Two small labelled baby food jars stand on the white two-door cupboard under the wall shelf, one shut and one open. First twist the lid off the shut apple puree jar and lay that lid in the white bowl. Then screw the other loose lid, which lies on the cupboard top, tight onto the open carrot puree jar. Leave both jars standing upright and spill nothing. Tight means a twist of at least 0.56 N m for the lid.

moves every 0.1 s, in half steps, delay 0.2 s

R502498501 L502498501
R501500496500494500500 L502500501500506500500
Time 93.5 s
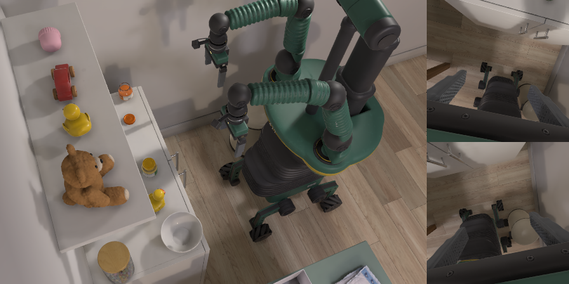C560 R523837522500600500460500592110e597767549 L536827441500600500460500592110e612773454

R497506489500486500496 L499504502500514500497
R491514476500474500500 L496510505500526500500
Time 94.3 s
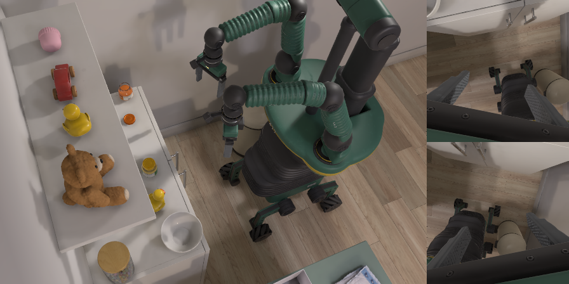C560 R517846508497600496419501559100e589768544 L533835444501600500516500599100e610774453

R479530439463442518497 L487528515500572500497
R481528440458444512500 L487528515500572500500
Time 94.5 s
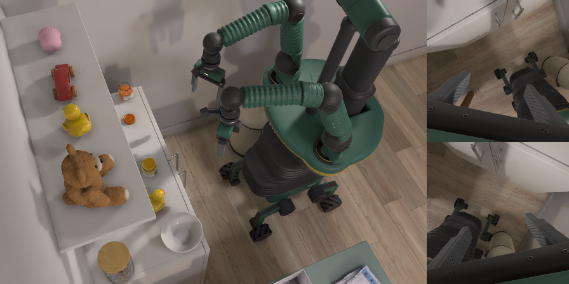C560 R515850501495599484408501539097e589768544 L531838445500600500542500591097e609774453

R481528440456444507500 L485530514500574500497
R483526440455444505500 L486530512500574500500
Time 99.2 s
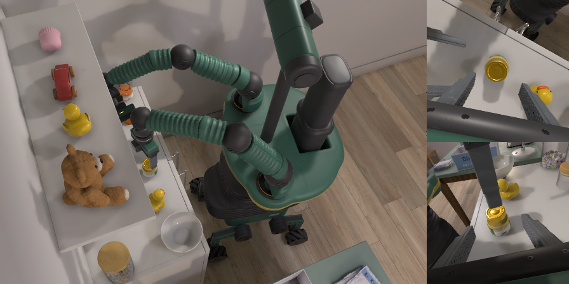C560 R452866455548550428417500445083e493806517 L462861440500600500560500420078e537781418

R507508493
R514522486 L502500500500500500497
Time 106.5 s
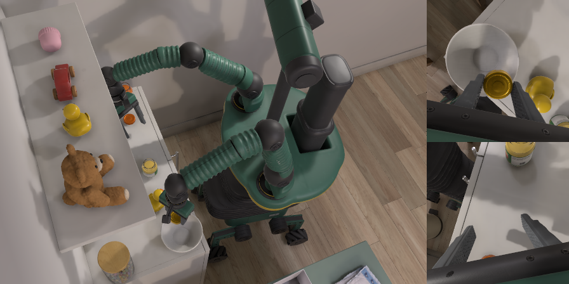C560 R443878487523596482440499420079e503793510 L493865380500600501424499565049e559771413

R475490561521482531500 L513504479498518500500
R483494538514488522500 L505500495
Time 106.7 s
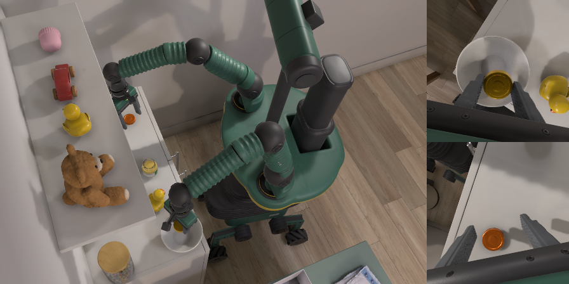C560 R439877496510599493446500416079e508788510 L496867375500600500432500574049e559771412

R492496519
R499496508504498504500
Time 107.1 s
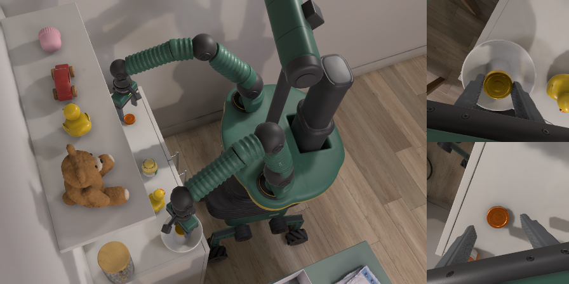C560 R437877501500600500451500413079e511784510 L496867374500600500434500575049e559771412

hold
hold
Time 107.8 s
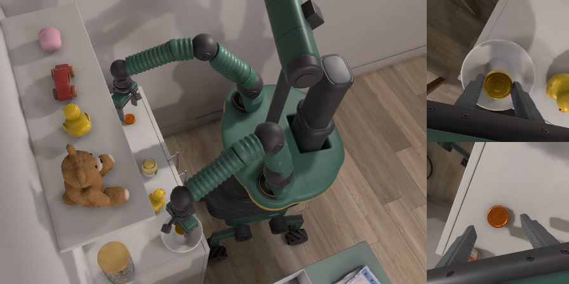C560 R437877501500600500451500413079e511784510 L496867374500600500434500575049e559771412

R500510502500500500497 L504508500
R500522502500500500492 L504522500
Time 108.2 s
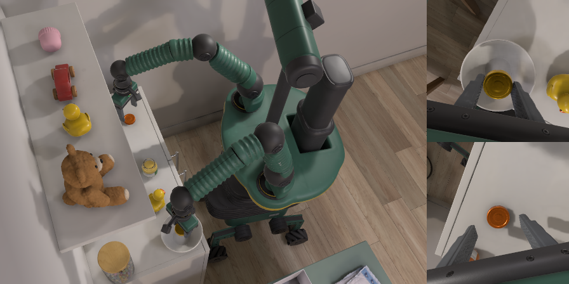C560 R437879501500600500451500413071e510785510 L496869374500600500434500575049e558771412

R500544500 L502556498
R502536500 L502556500
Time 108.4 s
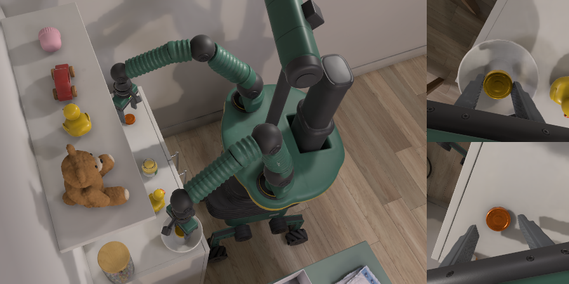C560 R437884501500600500451500413067e509787509 L496875374500600500434500575049e556772411

R502524500 L502546500
R502514500500500502460 L502534500
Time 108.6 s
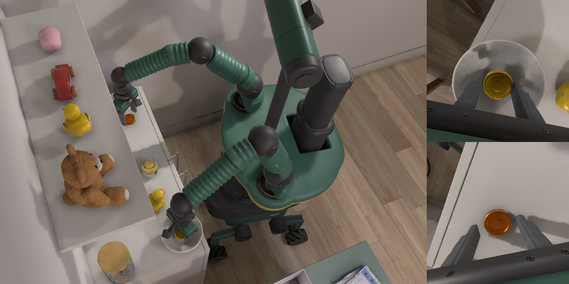C560 R437889501500600500451500413067e508788509 L496881374500600500434500575049e554773410

R502504500500500500460 L502520500
R502498500500500500460 L502512502500500500510
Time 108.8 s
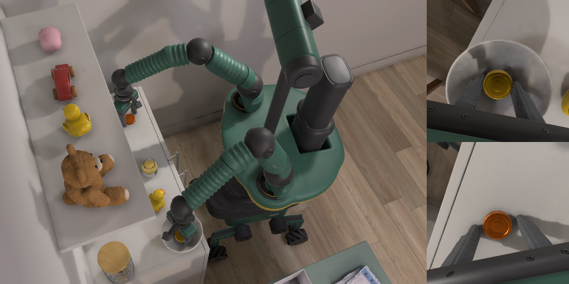C560 R436891501500600500451500413053e507788509 L496885374500600500434500575049e552774409

R502498502500500500490 L502504502500500500509
R502498502500500500490
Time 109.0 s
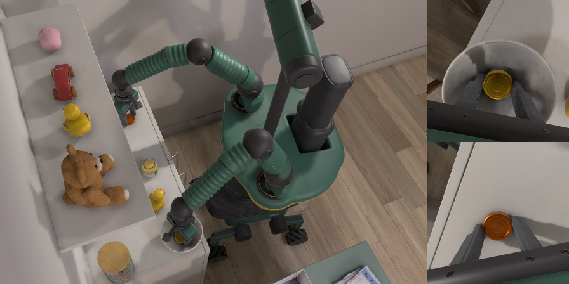C560 R436891501500600500451500413050e507789509 L496887374500600500434500575049e551775409

R502498502500500500490
hold
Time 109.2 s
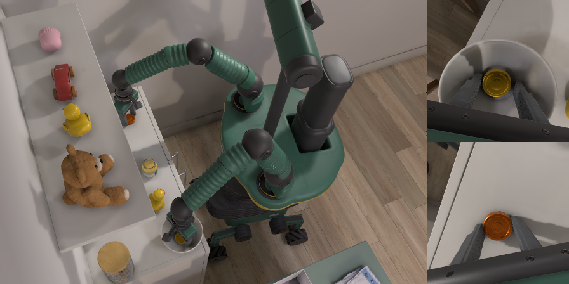C560 R436891501500600500451500413050e507789509 L496887374500600500434500575058e551775409

hold
L502494500
L502480500
R502496500 L502462500500500500505
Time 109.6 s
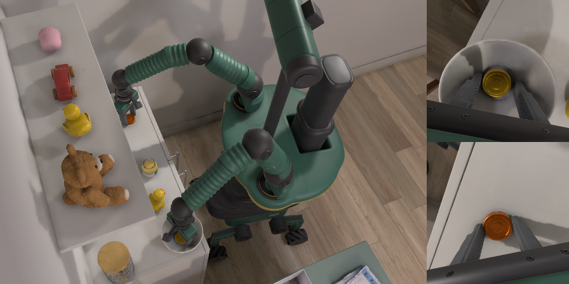C560 R436891501500600500451500413050e507789509 L496887374500600500434500575058e551775409

R502486500 L499442508500502500500
R502472500 L494430517500506500504
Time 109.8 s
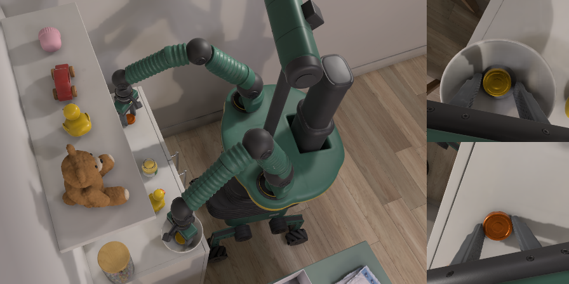C560 R436891501500600500451500413050e507789509 L496885374500600500434500575058e553774409

R502454504 L486428537500512500500
R501438512500502500500 L479434556500520500500
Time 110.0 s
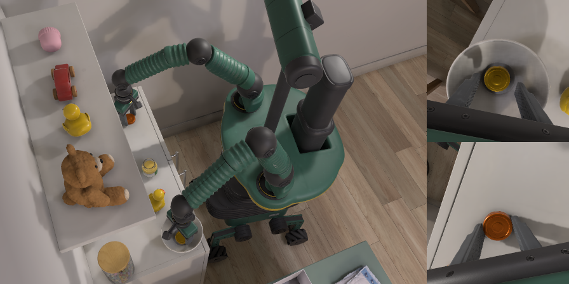C560 R436889501500600500451500413050e508788509 L496878375500600500435500576067e556772411

R501430528500504500500 L471450577500526500500
R502432549500506500500 L465466591500532500500
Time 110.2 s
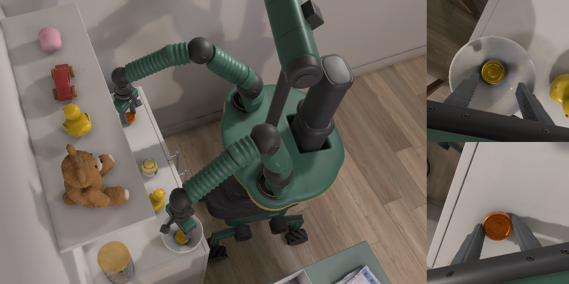C560 R437884502500600500451500413050e510786510 L494871379500600500439500579067e558771413

R502442571500510500500 L462482600500536502500
R502454585500512500500 L460490602500536504503
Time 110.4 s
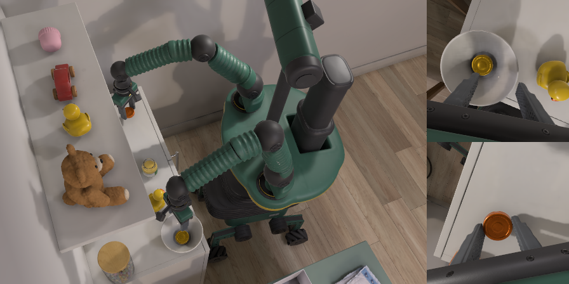C560 R437877505500600500450500414050e512784512 L490867388500600500448500585067e559771415

R502466587500512500500 L458494604497536508500
R501474577500510500500 L456496604496536514500
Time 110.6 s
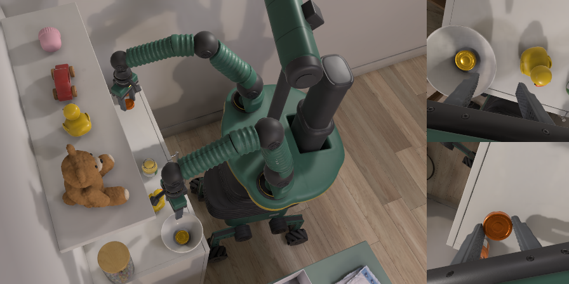C560 R437871513500600500446500416050e513783515 L486865398499600499460500592068e558771417

R501482557500508498500 L456496604498536520500
R502486536500506500500 L456496604497536524503
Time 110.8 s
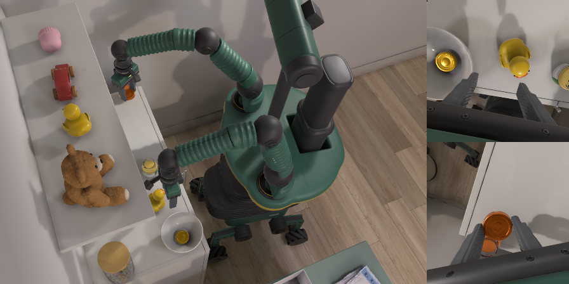C560 R436868522500600500443500418050e513783518 L481865409496600498472501596070e558771420

R502492516 L454496603499538526500
R502494504 L454496603501538528500
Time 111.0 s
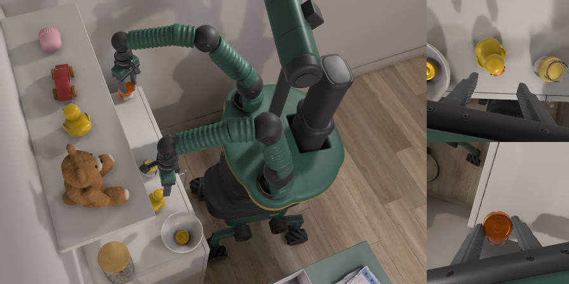C560 R436867528500600500441500420050e513783519 L476865420488599498485500599073e559771422

L454496603503536529500
L453496605505536529500
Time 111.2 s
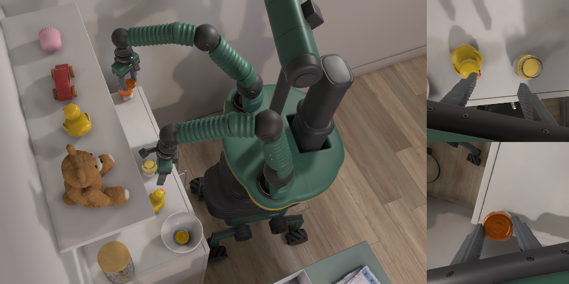C560 R436866529500600500440500420050e513783520 L471865432479598499499501600073e559770423

L453496605507536529500
L453494605507536529503
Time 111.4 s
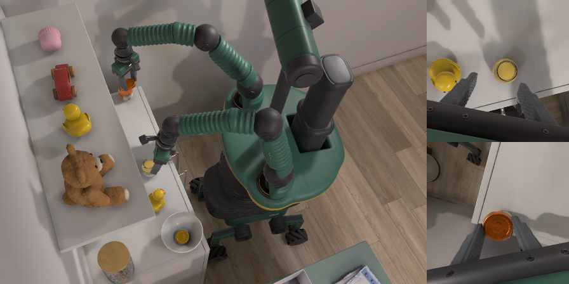C560 R436866529500600500440500420050e513783520 L466865443469595503512500599073e558771425

L455494607509538527500
L455496607511538527500
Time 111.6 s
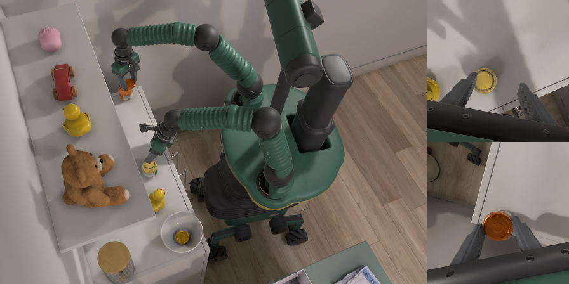C560 R436866529500600500440500420050e513783520 L461865454461592510525500597073e556771426

L457502606515536526500
L457508606515534524503
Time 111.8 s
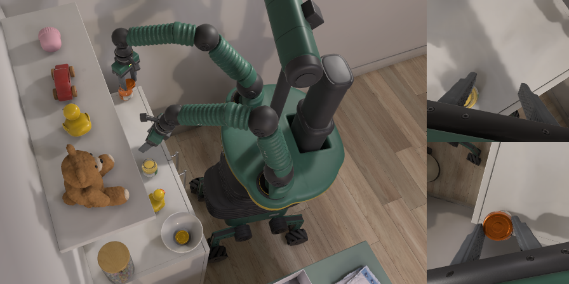C560 R436866529500600500440500420050e513783520 L456864466455587518539501592076e553773427

L458516602517534524500
L460524602518536522500
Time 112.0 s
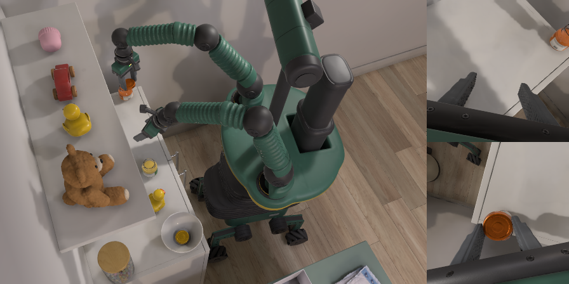C560 R436866529500600500440500420050e513783520 L452865477450582529550500586079e548775428

L460530600518534522500
L462532600520534520500
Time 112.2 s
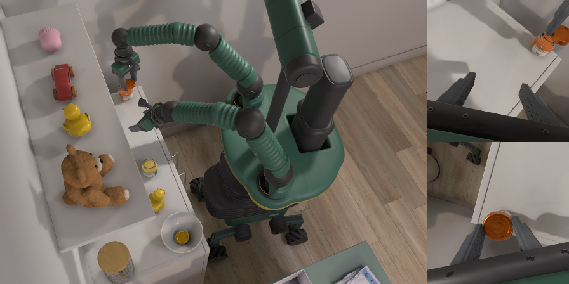C560 R436866529500600500440500420050e513783520 L448867489449576540561500579079e540779426

L464532600522534519500
L464530597522534517503
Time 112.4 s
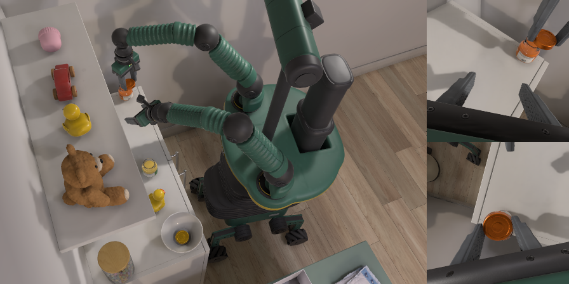C560 R436866529500600500440500420050e513783520 L444871500449570550571500571079e530786424

L468528587522530515500
L471524571521524513500
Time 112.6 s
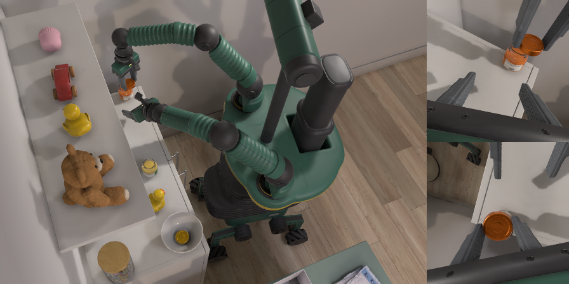C560 R436866529500600500440500420050e513783520 L440875511452563561579500561081e520797421

L480516550515518510500
L489510529509512507500
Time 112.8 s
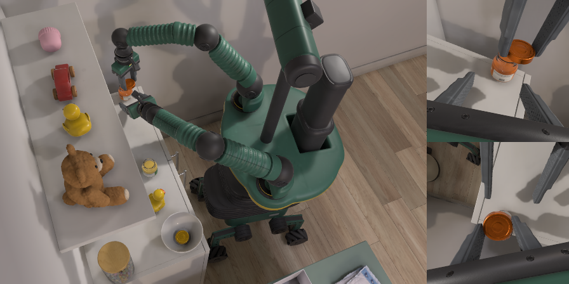C560 R436866529500600500440500420050e513783520 L437878520457556571585500553082e512809419

L495504511
hold
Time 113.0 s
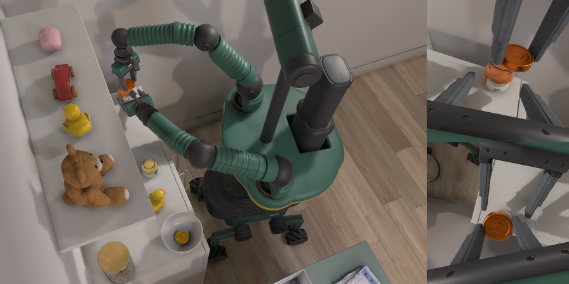C560 R436867529500600500440500420050e513783520 L435879526460552575588500547082e509816418

L500496498502500500500
hold
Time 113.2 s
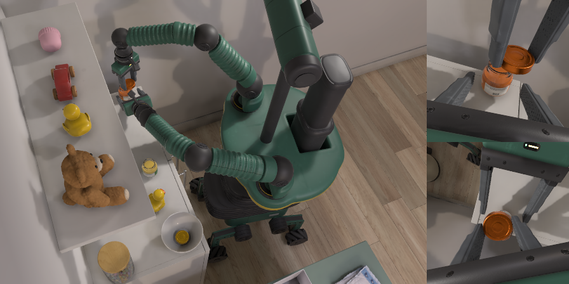C560 R436866529500600500440500420050e513783520 L434880527460551576589500546082e509817418

hold
hold
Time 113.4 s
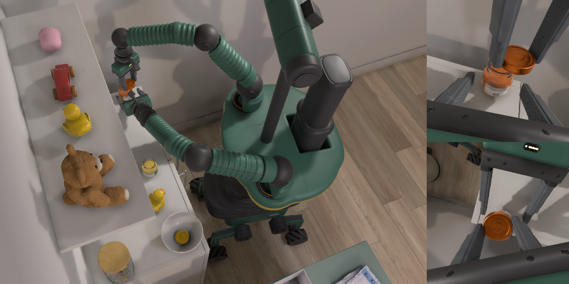C560 R436866529500600500440500420050e513783520 L434880526460550577589500546082e509818418

hold
L504496498
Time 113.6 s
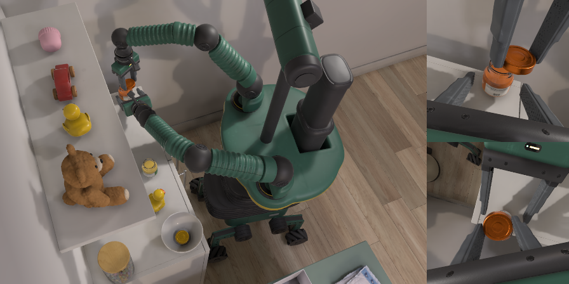C560 R436866529500600500440500420050e513783520 L434880526460550577589500546082e508818418

R502496496
hold
hold
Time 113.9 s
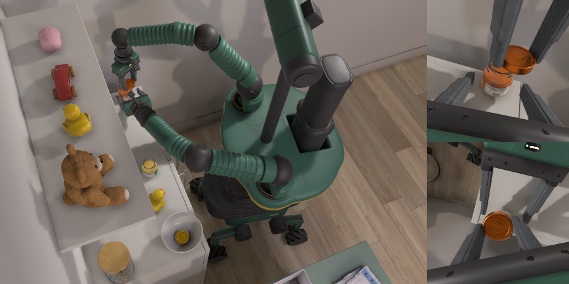C560 R436866529500600500440500420050e513783520 L434880526460550577589500546082e509818418

hold
L500502504
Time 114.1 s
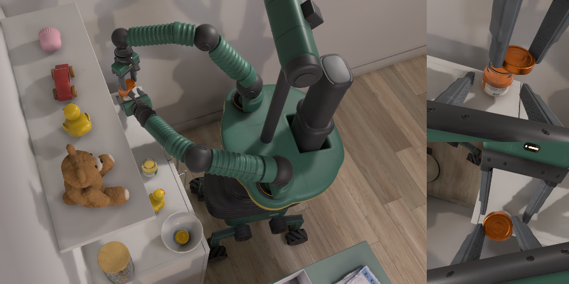C560 R436866529500600500440500420050e513783519 L434880526460550577589500546082e509818418

L495508509500500500497
L490516519
L487520529
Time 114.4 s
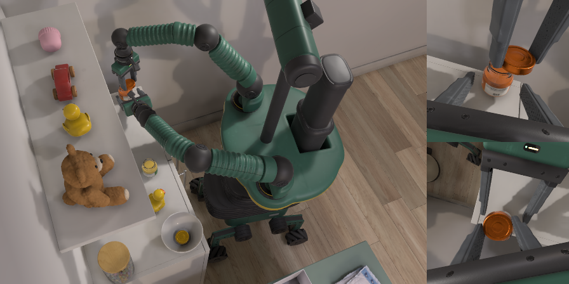C560 R436866529500600500440500420050e513783519 L434881527460550577589500546082e508819419

L486520531
L487516529
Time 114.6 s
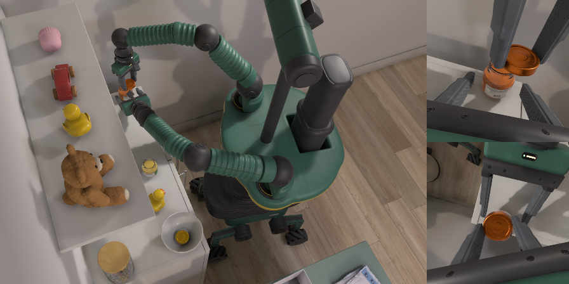C560 R436866529500600500440500420050e513783519 L432883529460550577589500546082e507822422

R504496498 L492510519500500502497
L497504510
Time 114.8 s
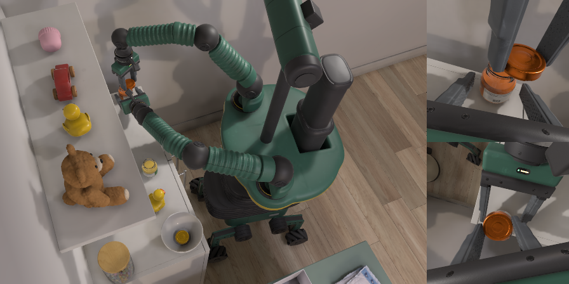C560 R436866529500600500440500420050e513783519 L430886533461550577589500546079e506825426

L500500502
L500496500
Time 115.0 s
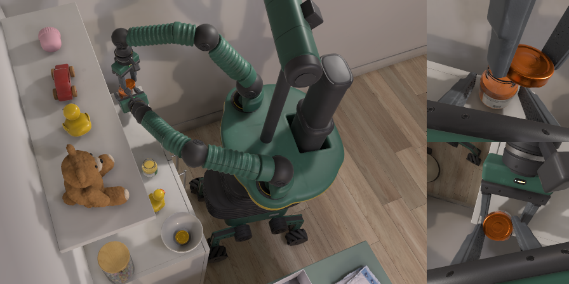C560 R436866529500600500440500420050e513783519 L429887535460550577589500546076e506826427

hold
L502496498500500500460
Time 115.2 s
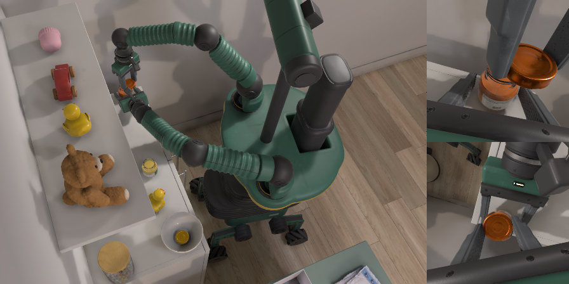C560 R436866529500600500440500420050e513783519 L429887535460550577589500546076e506827428

L504496498500500500460
L504496498500500500460
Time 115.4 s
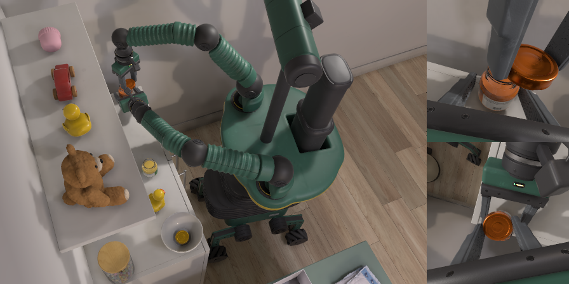C560 R436866529500600500440500420050e513783519 L429887535460550577589500546069e506827428

L502496498500500500490
L502496500500500500490
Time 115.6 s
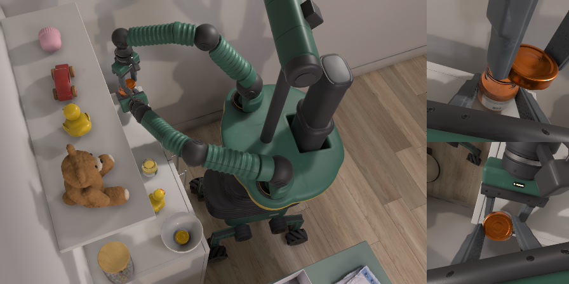C560 R436866529500600500440500420050e513783519 L429887535460550577589500546059e506826428

L502496500500500500490
hold
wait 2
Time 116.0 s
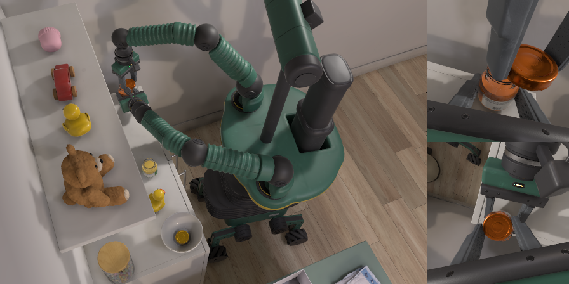C560 R436866529500600500440500420050e513783519 L429887535460550577589500546059e506827428

hold
R496502504
R487510509
R476518513 L502496498
R472522517
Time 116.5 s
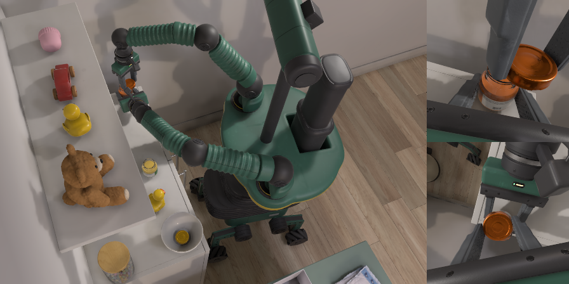C560 R436867530500600500440500420050e512784520 L429887535460550577589500546059e506827428

R478522514
R489520507
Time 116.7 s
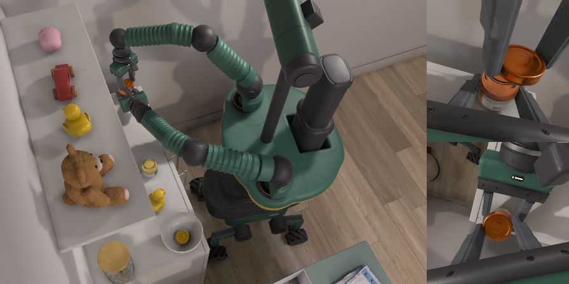C560 R433870531500600500440500420050e508787521 L429887535460550577589500546059e506826428

R498516502
R502514500
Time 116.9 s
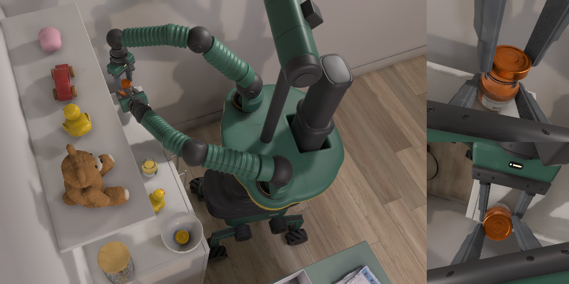C560 R430872533500600500440500420050e507788521 L429887535460550577589500546059e506826428

R502512498
R502508498
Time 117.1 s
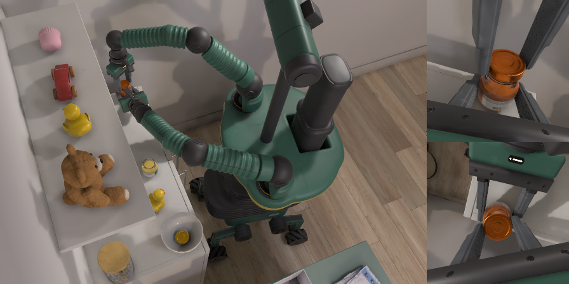C560 R430874533500600500440500420050e506789521 L429887535460550577589500546059e506826428

hold
hold
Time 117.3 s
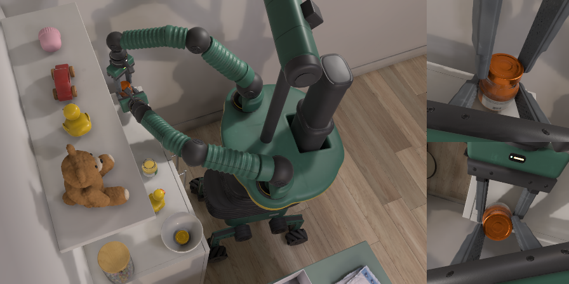C560 R430876533500600500440500420050e506789521 L429887535460550577589500546059e506827428

R502502500500520500500
R502502500500542500500e491506487
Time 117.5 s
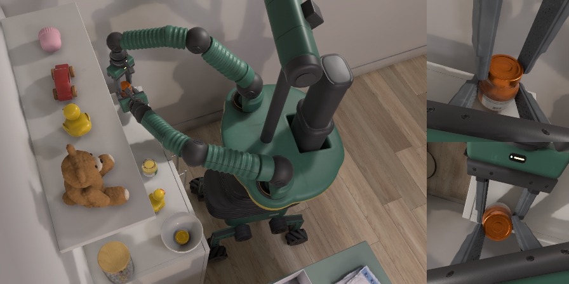C560 R430876533500600500440500420050e506789521 L429887535460550577589500546059e506827428

R502502498500574500500
R502504498500600500500
